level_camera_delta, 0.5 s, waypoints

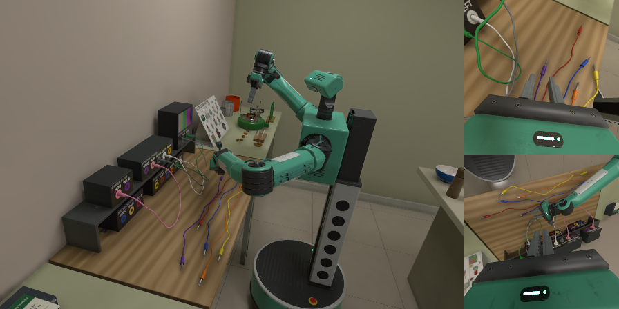R 114 333 1360, -23 93 -29, -24 -35 -91, 5. L -4 701 1317, -3 71 71, 100 0 4, 28. Base. Camera 785, 3 42 91, 100 -8 0

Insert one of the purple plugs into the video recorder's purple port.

R500500500500500500502 L504537507500514500500 B500500500
